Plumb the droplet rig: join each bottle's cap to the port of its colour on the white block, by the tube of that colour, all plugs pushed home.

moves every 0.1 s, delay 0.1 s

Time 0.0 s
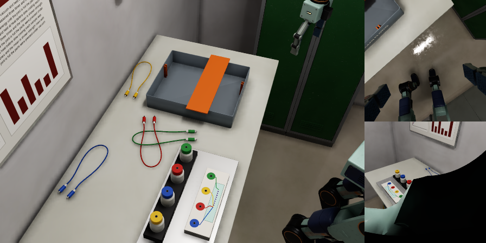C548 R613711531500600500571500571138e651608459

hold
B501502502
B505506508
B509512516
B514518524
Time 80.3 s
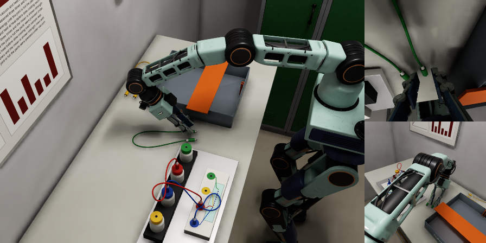C548 R506768484562579498504499600028e544679484

R500505500
R499506500
R499506500
R500505500
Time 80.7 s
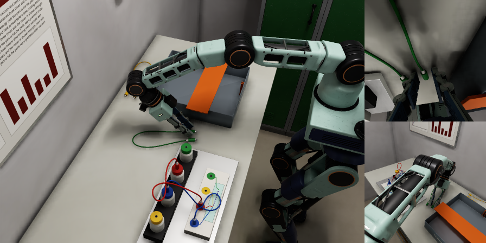C548 R505771484562579498504500600028e543681484

R500500500
hold
hold
hold
hold
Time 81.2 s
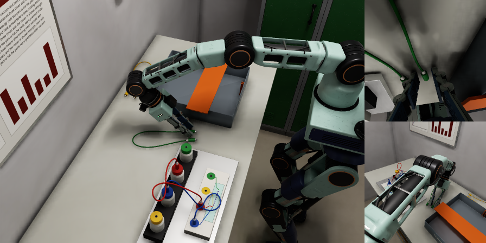C548 R505770484562579498504500600028e543681484

hold
R500500500500500500472
hold
hold
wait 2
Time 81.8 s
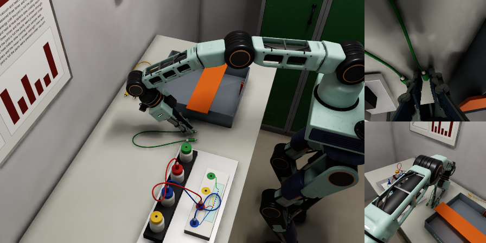C548 R505770484562579498504500600012e543681484

hold
hold
hold
hold
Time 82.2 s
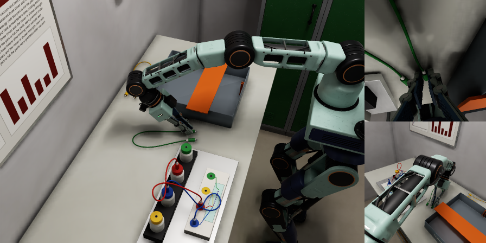C548 R505771484562579498504500600011e543681484

hold
R500489499
R500476497500500501500
R500464493505501505500
R501459488511503510500
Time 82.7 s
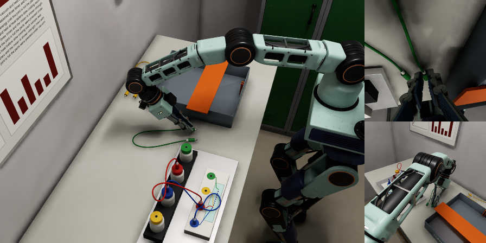C548 R505766483561579498504500600011e544677484

R501460484515505516500
R501465482518506521500
R502471481519507524500
R502473479518508525500
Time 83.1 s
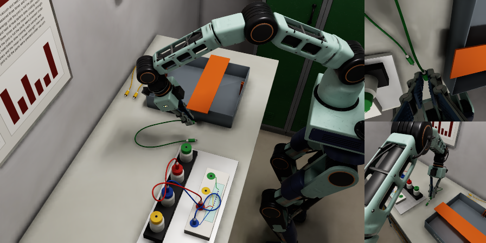C548 R506749477542590512514481597011e555648473

R502476477516509526500
R501478476515509526500
R501481475513509527500
R502484474511509528500
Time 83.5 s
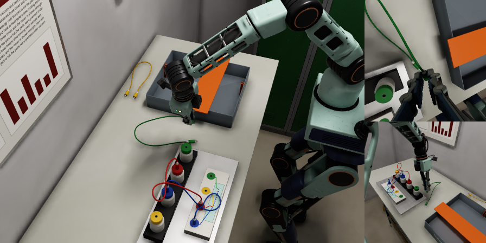C548 R506738467508594533537466587011e575629458

R502487474510508529500
R501490474508507530500
R501495474507507531500
R502500475505506531500
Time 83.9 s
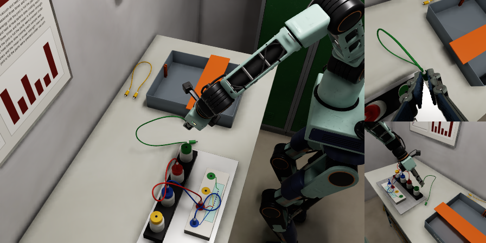C548 R507732456473584548560476576011e593622444

R501506476503504527500
R501510479502503521500
R500514486501502512500
R499515493500501505500
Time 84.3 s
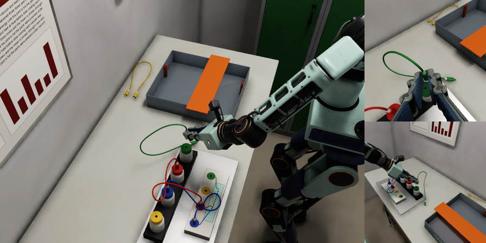C548 R507734446447564556571497570011e606630425

R499510498
hold
R501500499
hold
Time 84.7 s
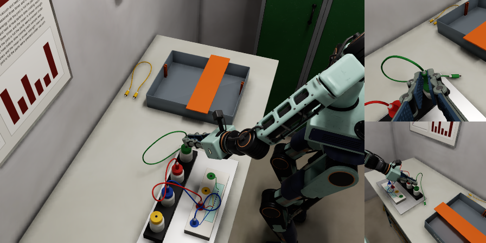C548 R507738444445562556572500570011e606634421

hold
hold
R500505501
R500509501
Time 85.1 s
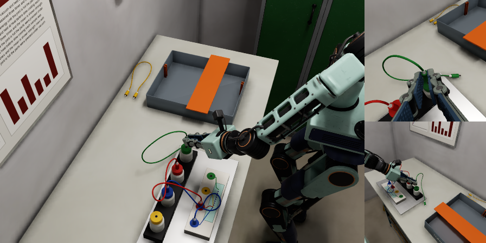C548 R507738444445562556572500570011e606634421

R500509500
R500507499
R500505500
R500505500
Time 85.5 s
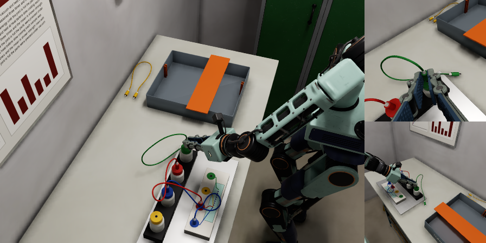C548 R507742444445562556572500570011e606636419

R500505500499502500500
R500505500499504500500
R499507500499505499500
R499510500499505498500
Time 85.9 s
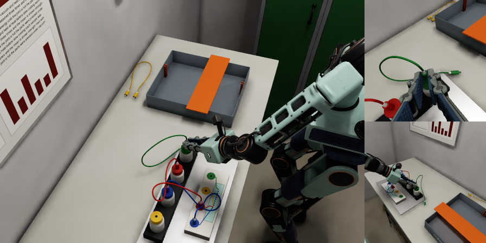C548 R507743444446562558574501568011e604638418

R500512499498506498500
R500514499498507497500
R500516500498506497500
R500517500497506497500
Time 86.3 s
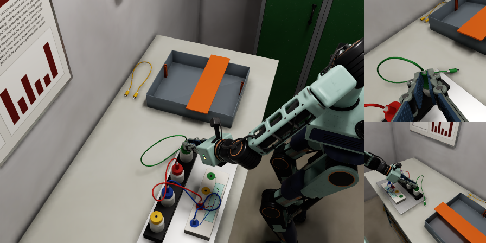C548 R506744444452562562580501560011e600641418

R500518500497506497500
R500515500498506497500
R501515500497506497500
R501515500497506497500
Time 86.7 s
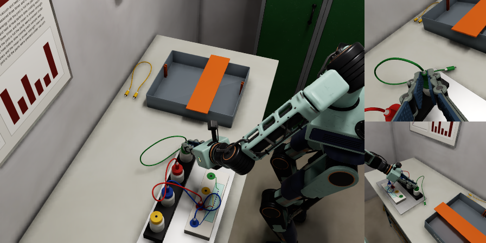C548 R506745443458562566585501553011e597644417

R500510500498504499500
R500504500500502500500
R500500500500501500500
R500498501500501500500
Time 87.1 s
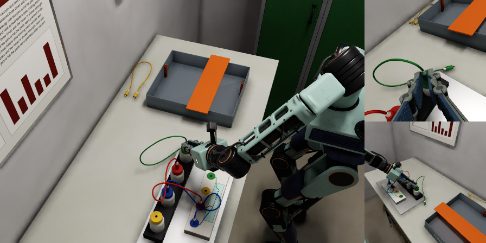C548 R506745443462561569588501548011e596645417

R500497501
hold
hold
R501500500500500500500
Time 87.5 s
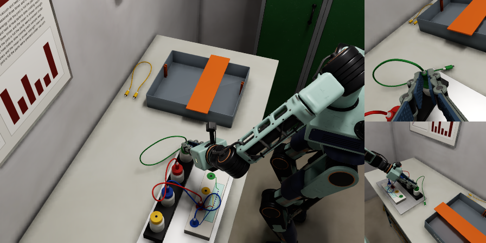C548 R506745443462562569588501548011e596645417

hold
hold
hold
R500500500
hold
hold
hold
R500500500500500500510
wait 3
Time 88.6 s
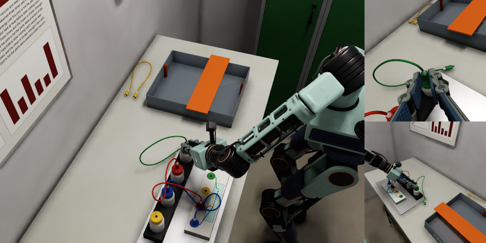C548 R506745443462562569588501548021e596645417

R501498498
R505489493501500501500
R509478487501499499500
R512468484501497494500
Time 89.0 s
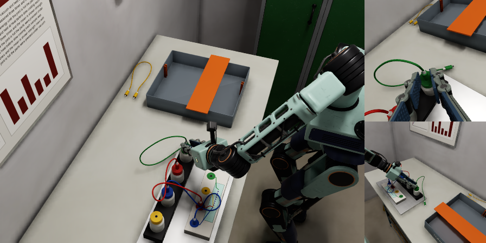C548 R506743442462562569588501548021e597644417

R512466487501493487500
R509473494501488480500
R506482502501484474500
R503490507501482472500
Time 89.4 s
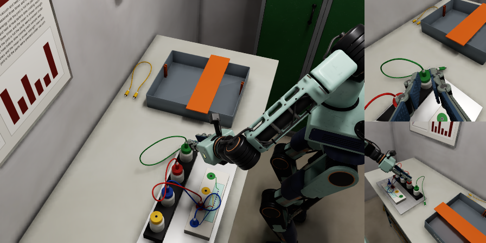C548 R511730436466568565581485557021e599634425

R501494510500481473506
R500498513499479473500
R500502516497478474500
R499506518496478475500
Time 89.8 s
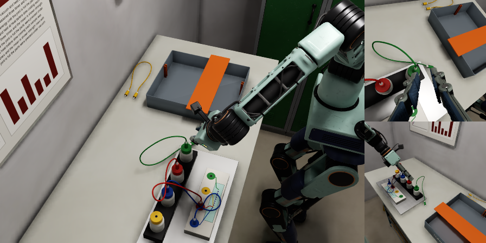C548 R512727441479580557548458577028e593627437

R498509519496477476500
R498513520495476477500
R499516521493476477500
R498519522492475479500
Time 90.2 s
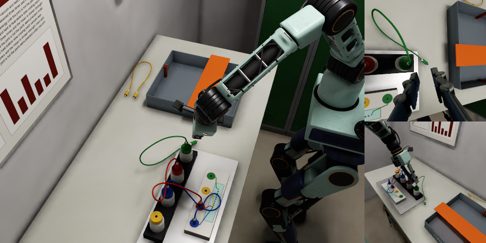C548 R512731449492589545502455589027e586624449

R497522522491475480500
R498525521490475481500
R497528522489474482500
R497533521489475484500
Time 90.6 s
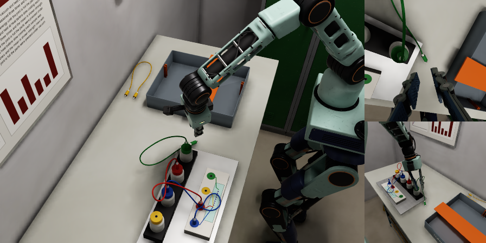C548 R511740458506595532457473586027e577627460

R497537520489477486500
R498539516492484491500
R498536512495491496500
R499528505497496498500
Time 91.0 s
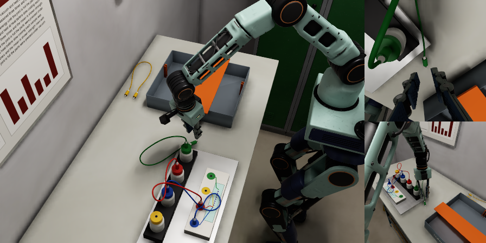C548 R510756467517596521428498570027e565635470

R499519502
R499510500500500501500
hold
hold
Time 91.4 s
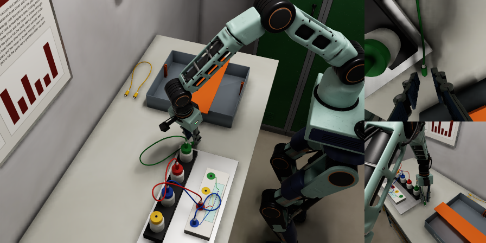C548 R510765468518597519426501567027e561640472

hold
R500500500500499500505
R500501500497495502500
R500502500495492504500
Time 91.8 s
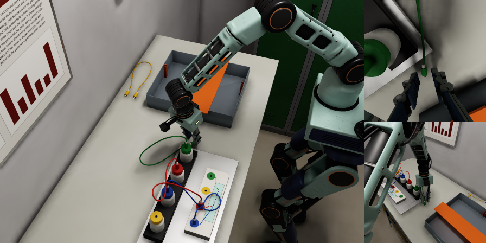C548 R510765468517597519425500567028e561640472

R500504500495493504500
R499505499496494503500
R499506499497495502500
R500506499
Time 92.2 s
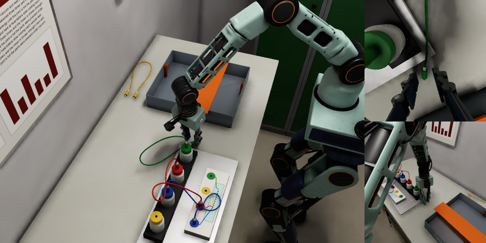C548 R509767468510598514419500558032e563637475

R500506499
R500506499
R500505499
R500505499
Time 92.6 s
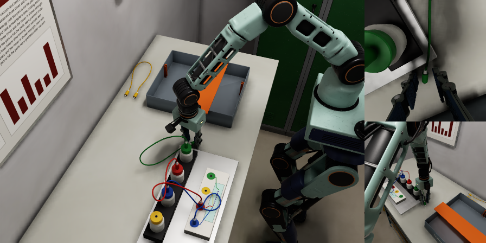C548 R509769468509599513418500557032e562638475

R499505500
R499505500
R500500500
hold
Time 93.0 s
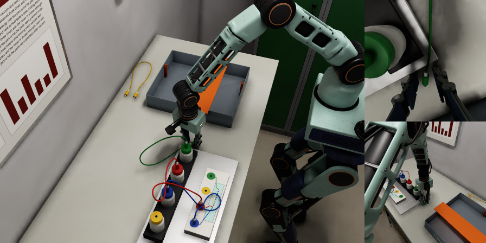C548 R509771468509599513418500557032e561639475

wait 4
R500501500
R500502500500500500467
hold
hold
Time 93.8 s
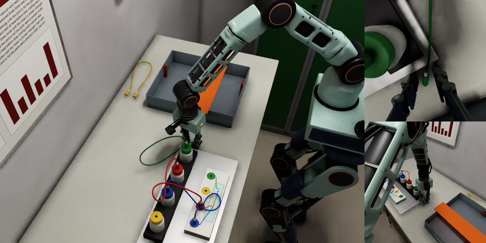C548 R509771468509599513418500557032e561639475

hold
R500501500
hold
hold
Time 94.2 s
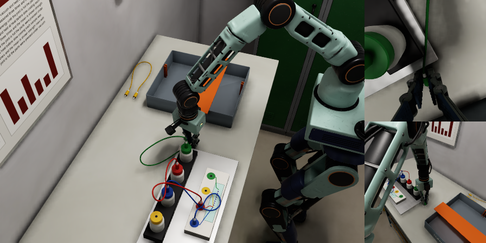C548 R509771468509599513418500557011e561639475

hold
hold
hold
R501489501
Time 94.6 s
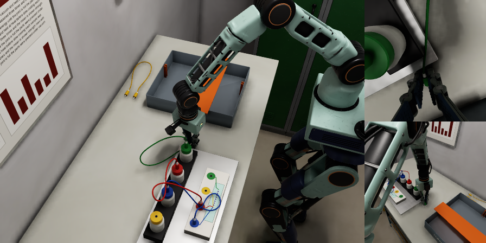C548 R509771468509599513418500557011e561639475

R503476500500501501500
R505464496503506504500
R507461492507513506500
R507466488511520510500
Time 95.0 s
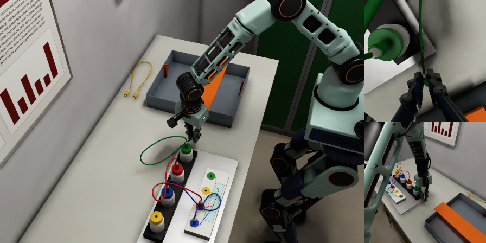C548 R511760467506599515422495562011e566633474

R506475486512524514500
R507481485512526517500
R507484484511526518500
R506486482510526520500
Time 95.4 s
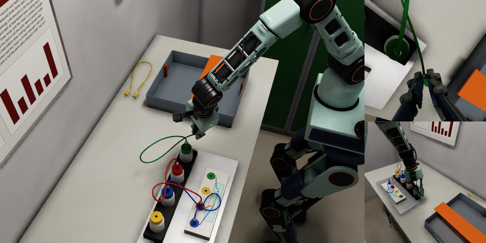C548 R514749461493594532453468582011e579625460

R507488481509525521500
R508490480508524522500
R508492479507524523500
R508494479506523525500
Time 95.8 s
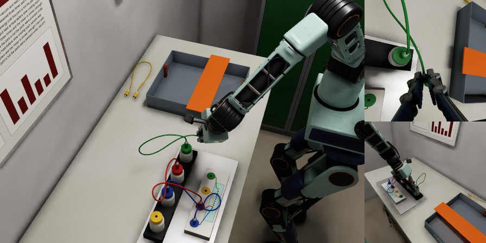C548 R517744452480585549498449586011e589625444

R508495478505522526500
R508497477504520527500
R507499477503519528500
R508501478501518529500
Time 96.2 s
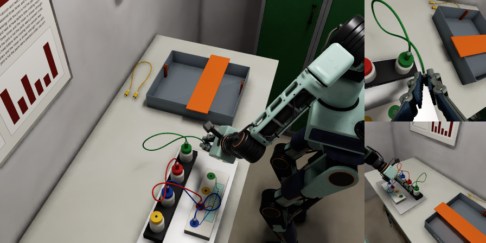C548 R520742442467570564545452575011e599632427

R508504478500516530500
R508507479500515530500
R507510479500513530500
R507515480499510526500
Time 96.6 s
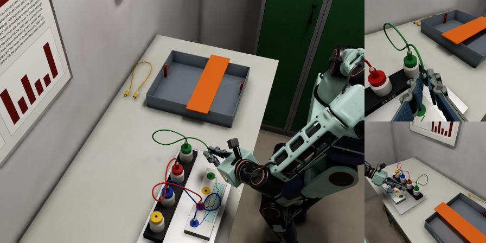C548 R523744433457551574578479560011e610646410

R506520483499507519500
R504521489499503510500
R502519495
R500511499
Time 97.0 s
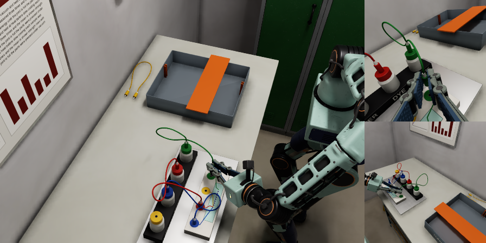C548 R525752426452540578585499553011e616662400

hold
hold
hold
R500505498500500501500
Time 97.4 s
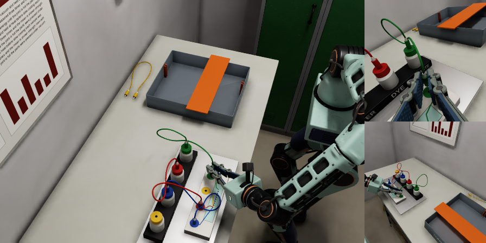C548 R525754426452541578585499553011e616664400

R500509496500500502500
R500509497501500502500
R500506499
R500505500
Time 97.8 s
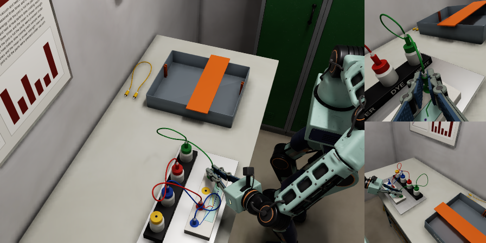C548 R525757425451539578585501553011e616668399

R500505500
R500505500499502499500
R500505499499504499500
R500508499499505499500
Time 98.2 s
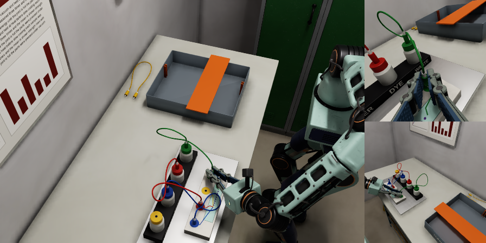C548 R525758425453540579586501551011e615669398

R500511499498506499500
R500513499497506498500
R500513497497506498500
R500515497497506498500
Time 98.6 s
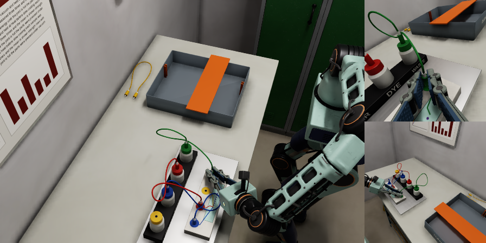C548 R525760425461540583591501542011e610673399

R500515497497506498500
R500514497497505499500
R500514497496505499500
R500515497496506498500
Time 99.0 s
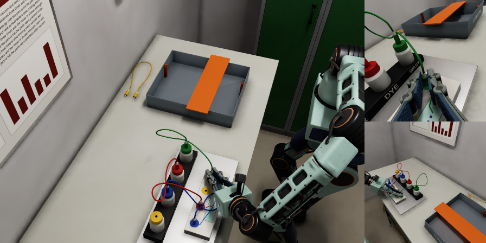C548 R525761425469540586594501534011e604677399

R500514497497506498500
R500509498498504499500
R500504498499501500500
R500500498500500500500
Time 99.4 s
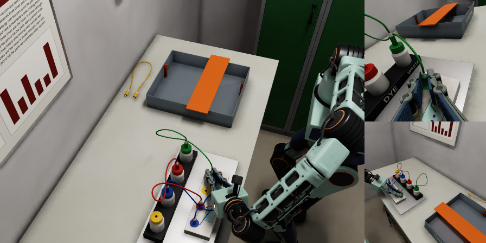C548 R524761425475540588596500527011e601679400

R500498499500500501500
hold
R500497499
hold
hold
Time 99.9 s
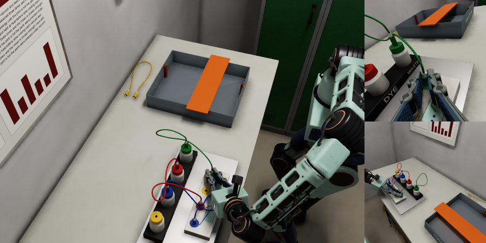C548 R524761425475540588596501527011e601679400

R500500500500500500500
hold
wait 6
R500500500500500500511
hold
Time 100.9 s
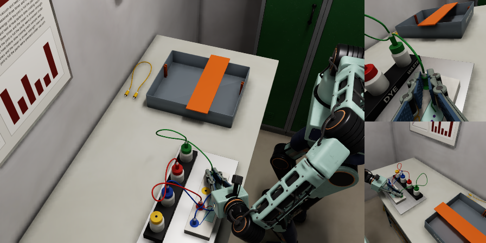C548 R524761425475540588596501527011e601679400

hold
hold
R501499498
R503491489501500500500
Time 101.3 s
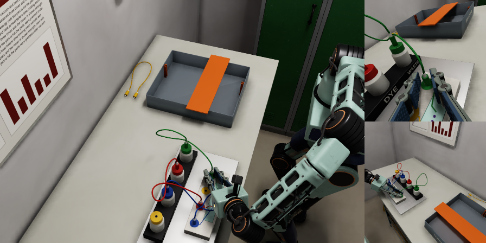C548 R524761425475540588596501527022e601679400

R506482479
R508473470
R509465466499500501500
R508457466497500502500
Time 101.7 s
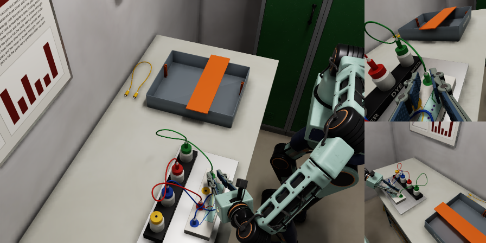C548 R527753417475539588596501527022e602678400

R506450471493500505500
R500449487486499509500
R494452504479499512512
R488461520474501513500
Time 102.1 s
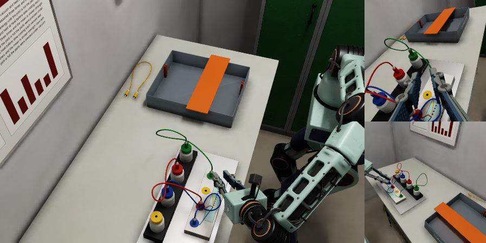C548 R528733405470548583595512527022e608663402

R483469531472502513500
R479477539473502512500
R478482544474503510500
R476488548475504507500
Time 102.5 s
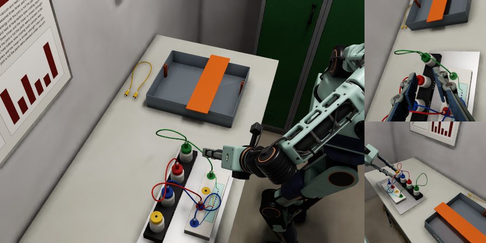C548 R522718418460570559591540515034e617632419

R474492551477504506500
R472496552478504505500
R471498552479504504500
R470501552480504503500
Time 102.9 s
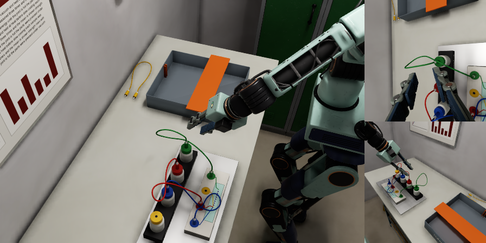C548 R511715440455583534586550493034e616615441

R471503551480504502500
R471505551481505501500e476495535
R470507552481505500500e472501528
R470509550482504500500e467505526
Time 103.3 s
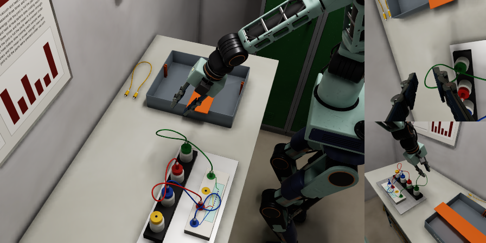C548 R499716463453588511583548471034e607610459

R472510548484504500500e465509525
R472512546484504499500e461513528
R471515547483503498500e456518534
R469518549482503498500
